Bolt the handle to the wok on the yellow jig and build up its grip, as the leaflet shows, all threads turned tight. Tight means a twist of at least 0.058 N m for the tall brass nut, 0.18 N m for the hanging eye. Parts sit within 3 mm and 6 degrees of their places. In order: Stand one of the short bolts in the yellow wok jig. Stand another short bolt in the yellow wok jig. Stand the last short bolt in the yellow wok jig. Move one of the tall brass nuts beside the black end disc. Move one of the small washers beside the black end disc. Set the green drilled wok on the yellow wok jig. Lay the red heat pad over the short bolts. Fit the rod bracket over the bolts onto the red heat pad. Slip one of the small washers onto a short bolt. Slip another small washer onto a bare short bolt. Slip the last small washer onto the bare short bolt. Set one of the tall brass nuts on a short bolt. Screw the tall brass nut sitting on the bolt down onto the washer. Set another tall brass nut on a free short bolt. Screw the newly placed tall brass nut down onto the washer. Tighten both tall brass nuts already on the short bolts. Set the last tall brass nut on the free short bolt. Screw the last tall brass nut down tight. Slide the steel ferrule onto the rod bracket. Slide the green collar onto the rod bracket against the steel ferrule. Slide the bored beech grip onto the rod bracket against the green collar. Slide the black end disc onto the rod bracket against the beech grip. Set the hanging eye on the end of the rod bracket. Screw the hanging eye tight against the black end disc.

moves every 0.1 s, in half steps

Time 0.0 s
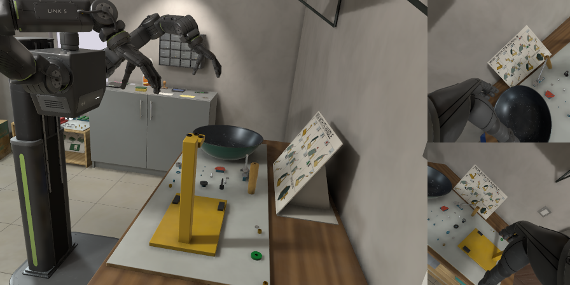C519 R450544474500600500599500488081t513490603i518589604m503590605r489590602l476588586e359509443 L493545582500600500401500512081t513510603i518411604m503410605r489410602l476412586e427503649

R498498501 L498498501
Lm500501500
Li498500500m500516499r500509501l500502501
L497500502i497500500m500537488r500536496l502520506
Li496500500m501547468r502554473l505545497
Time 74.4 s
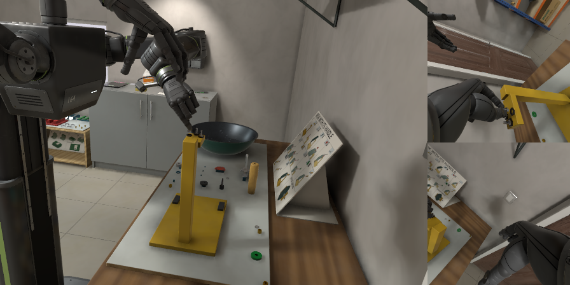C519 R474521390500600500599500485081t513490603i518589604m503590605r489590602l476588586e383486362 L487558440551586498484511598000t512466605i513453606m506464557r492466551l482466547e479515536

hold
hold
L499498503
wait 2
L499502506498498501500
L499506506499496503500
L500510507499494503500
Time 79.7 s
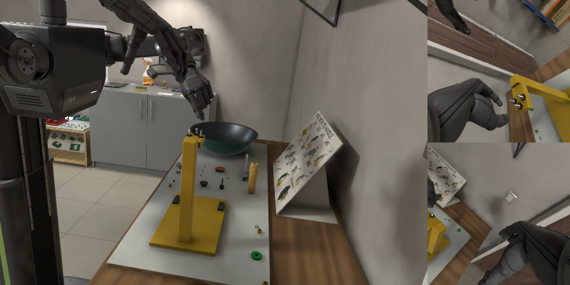C519 R474521390500600500599500485081t513490603i518589604m503590605r489590602l476588586e383486362 L495553447538593500469512594009t512476605i513445605m506463562r492466555l482468550e478514544

L580576548491478526500
L578592542493480522500
L577598540492482520500
L574600539492484517500e497556517
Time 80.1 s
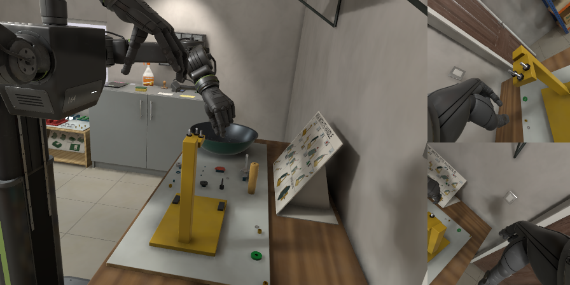C519 R474521390500600500599500485081t513490603i518589604m503590605r489590602l476588586e383487362 L508567454524597500456511589009t512476605i513445605m506463562r492466555l482468550e478524550

L574602539494484516500
L575602537494486513500
L574604535496486512500
L574604532495488511500
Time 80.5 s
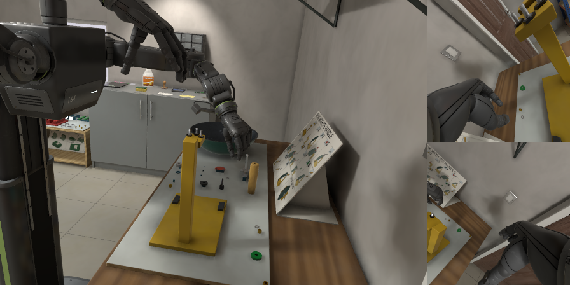C519 R474521390500600500599500485081t513490603i518589604m503590605r489590602l476588586e383487362 L521585460514599498448509585009t512476605i513445605m506463562r492466555l482468550e478533551

L574604532497488509500
L574604532497488509500
L572602532497488509500e498550458
L568598529496490508500
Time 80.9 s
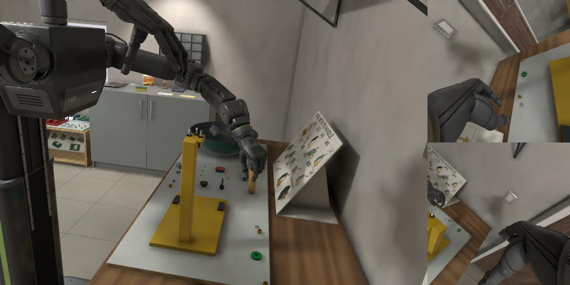C519 R474521390500600500599500485081t513490603i518589604m503590605r489590602l476588586e383486362 L534603465508600497442507581009t512476605i513445605m506463562r492466555l482468550e477543546

L564590527497490507500
L550572522498492504500
L536552514498494504500
L520528508
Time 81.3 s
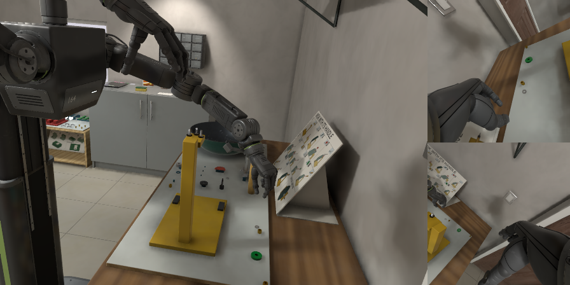C519 R474521390500600500599500485081t513490603i518589604m503590605r489590602l476588586e383486362 L543617469503600496437506578009t512476605i513445605m506463562r492466555l482468550e476551538

hold
hold
hold
hold
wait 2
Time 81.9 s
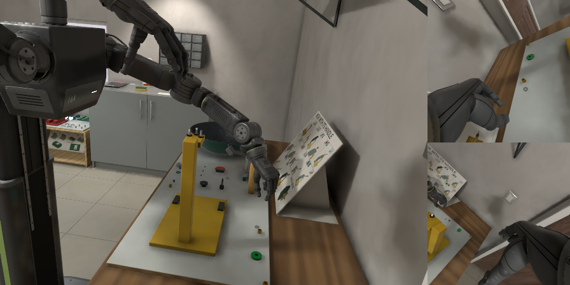C519 R474521390500600500599500485081t513490603i518589604m503590605r489590602l476588586e383486362 L545618469503600495437506577009t512476605i513445605m506463562r492466555l482468550e476552536

L497496499
hold
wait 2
B500499500
B500492500
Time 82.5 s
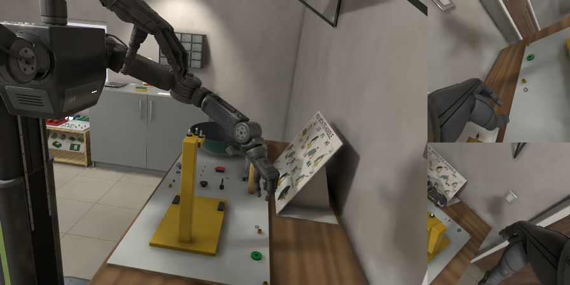C519 R474521390500600500599500485081t513490603i518589604m503590605r489590602l476588586e383486362 L545618469503600495437506578009t512476605i513445605m506463562r492466555l482468550e476552536

B500479500
B500465500
B500456500
B500454500
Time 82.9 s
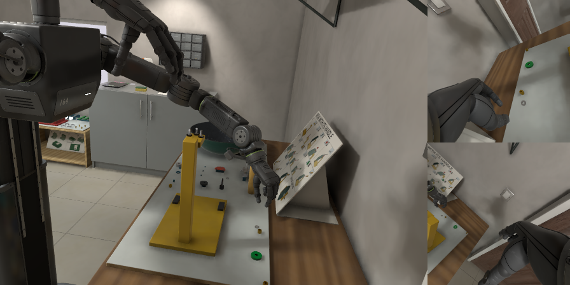C519 R473521382500600500599500485081t513490603i518589604m503590605r489590602l476588586e381487349 L543618460503600494437506577009t512476605i513445605m506463562r492466555l482468550e474552523

B500460500
B500472500
B500487500
hold
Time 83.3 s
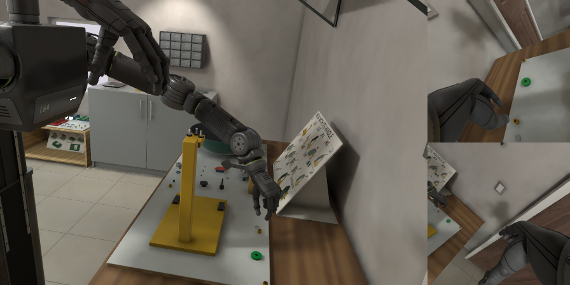C519 R470521363500600501599500485081t513490603i518589604m503590605r489590602l476588586e379486337 L541618442503600496437506578009t512476605i513445605m506463562r492466555l482468550e472552511

hold
hold
hold
hold
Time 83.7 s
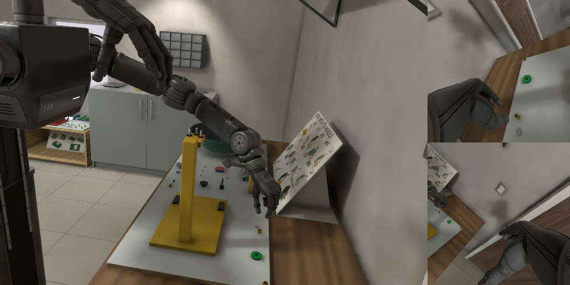C519 R471521366500600500599500485081t513490603i518589604m503590605r489590602l476588586e379486337 L541618445503600495437506577009t512476605i513445605m506463562r492466555l482468550e472552511

hold
hold
hold
hold
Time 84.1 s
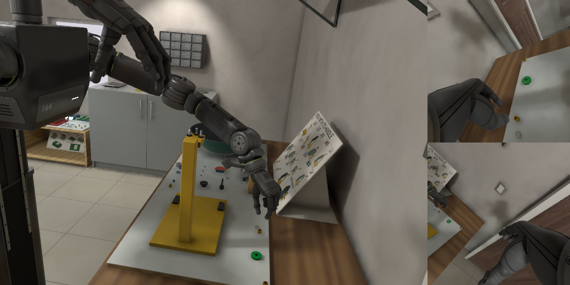C519 R470521365500600500599500485081t513490603i518589604m503590605r489590602l476588586e379486337 L541618444503600495437506578009t512476605i513445605m506463562r492466555l482468550e472552511

hold
hold
L497512502
L495526503
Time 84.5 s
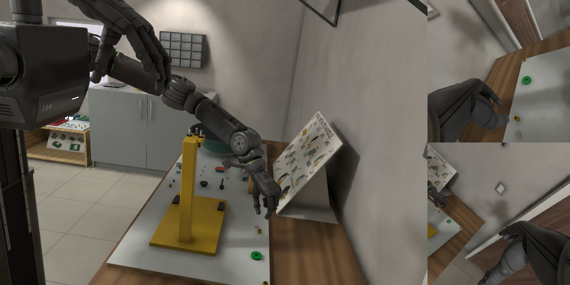C519 R470521365500600500599500485081t513490603i518589604m503590605r489590602l476588586e379486337 L541618444503600495437506578009t512476605i513445605m506463562r492466555l482468550e472552511

L495536503
L497534502
L497524502502500499500
hold
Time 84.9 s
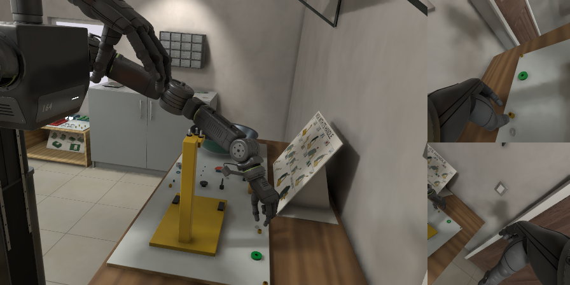C519 R470521365500600500599500485081t513490603i518589604m503590605r489590602l476588586e379486337 L541624444503600495437506578009t512476605i513445605m506463562r492466555l482468550e471556508

hold
hold
hold
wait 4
L498512501499496498500
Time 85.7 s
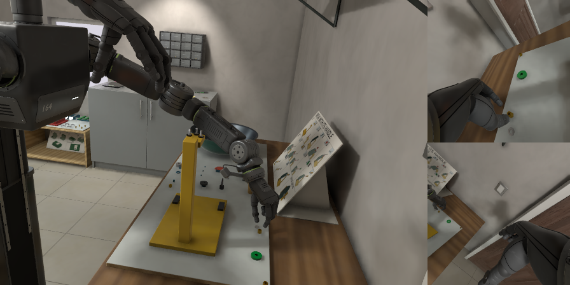C519 R470521365500600500599500485081t513490603i518589604m503590605r489590602l476588586e379486337 L541625444504600496437506578009t512476605i513445605m506463562r492466555l482468550e471556508

L499526503497492499500
L498534504
L498530504
L497520502500498500500
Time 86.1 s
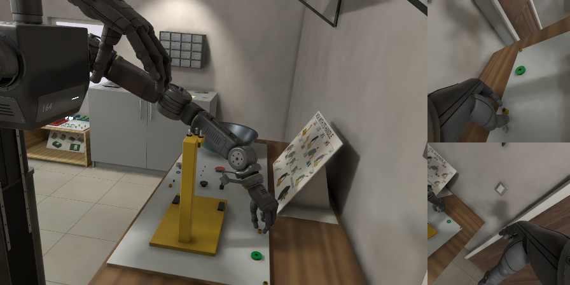C519 R470521365500600500599500485081t513490603i518589604m503590605r489590602l476588586e379486337 L541630444504600495435506575009t512476605i513445605m506463562r492466555l482468550e469559505

hold
hold
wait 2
Lt500496500i500502500
Lt500494500i500504500
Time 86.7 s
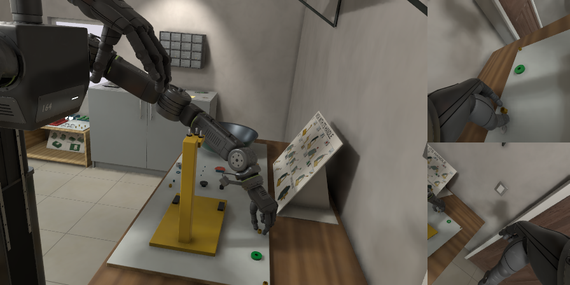C519 R470521365500600500599500485081t513490603i518589604m503590605r489590602l476588586e379486337 L541631444504600495434506575009t513476605i513446605m506463562r492466555l482468550e469560504

hold
Lt500492499i500504500
Lt500493499i500504500
Lt500494499i500504500
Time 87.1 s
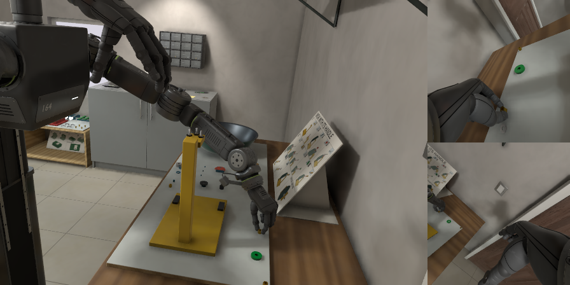C519 R470521365500600500599500485081t513490603i518589604m503590605r489590602l476588586e379486337 L541631444504600495434506575001t512470605i513450606m506463562r492466555l482468550e469560504

Lt500498499i500502499
Lt501493498i501506498m500500499r500500499l500499499
Lm500500497r500500497l500500498
hold
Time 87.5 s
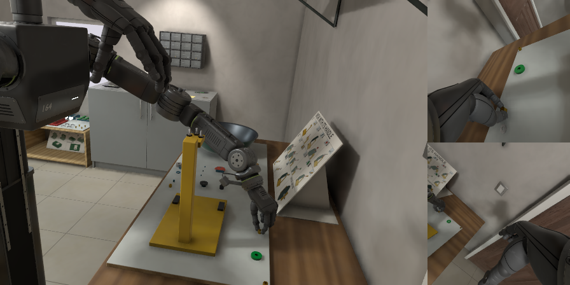C519 R470521365500600500599500485081t513490603i518589604m503590605r489590602l476588586e379486337 L541631444504600495434506575000t512470605i513451605m506463561r492466554l482467549e469560504

Lm500500497l500500498
Li501506498m500500497r500500498l501500498
Lr500500498
Lm500500498l500499498
hold
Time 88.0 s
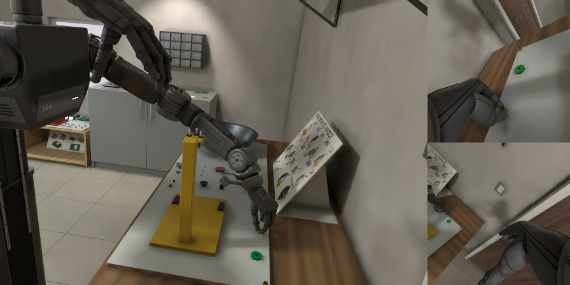C519 R470521365500600500599500485081t513490603i518589604m503590605r489590602l476588586e379486337 L541631444504600495434506575000t512470605i513451605m506463557r492466551l483467546e469560504

L497486502
L495466503r500499499l500499499
L483446518499504498500
L461434545500508500500e509456604
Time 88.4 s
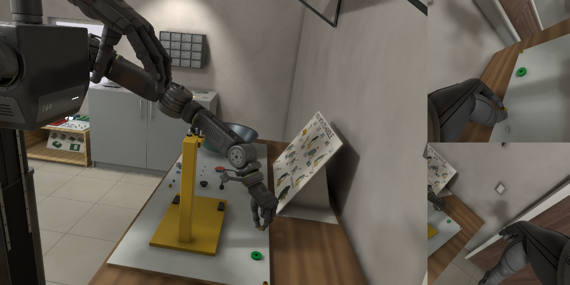C519 R471521365500600500599500485081t513490603i518589604m503590605r489590602l476588586e379486337 L540627445504600495434506575000t513470605i513451605m506463556r492466550l482466545e470557509

L438442577500512500500e499452635
L424458603500514500500
L420478618498512501500
L422490624499510503500
